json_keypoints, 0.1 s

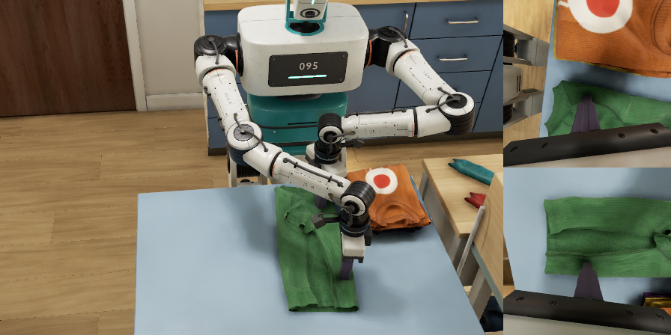R 552 38 837, 0 0 -100, -98 18 0, 0. L 301 31 839, 0 0 -100, 94 33 0, 0. Base. Camera 1487 -335 2037, -74 11 -66, 13 99 2
{"right": {"points": [551.2, 37.5, 957.3, 561.6, 35.7, 837.4, 541.9, 39.3, 837.3]}, "left": {"points": [301.4, 31.4, 959.5, 310.7, 34.6, 839.4, 291.8, 27.9, 839.5]}, "base": [0.0, 0.0, 0.000]}

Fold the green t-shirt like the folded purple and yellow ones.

{"right": {"points": [551.2, 37.5, 955.3, 561.4, 36.1, 835.4, 541.7, 39.7, 835.3]}, "left": {"points": [301.6, 31.8, 958.5, 310.7, 35.2, 838.4, 291.9, 28.5, 838.5]}}
